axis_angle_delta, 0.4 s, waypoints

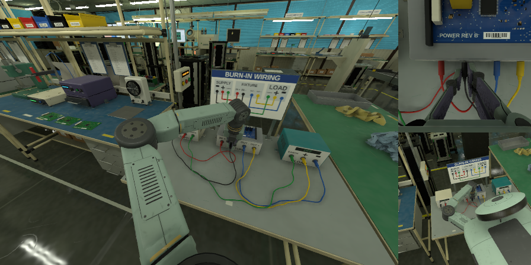R 792 -74 58, 29 -3 -95, -18 -98 -2, 12. Base. Camera 242 13 519, 80 12 -58, 15 -99 0

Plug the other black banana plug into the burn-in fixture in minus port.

position: 0.5 -0.1 0.0; rotation: -0.25 -0.96 0.10 1.1; gripper: 0.0
base: 0.0 0.0 0.0
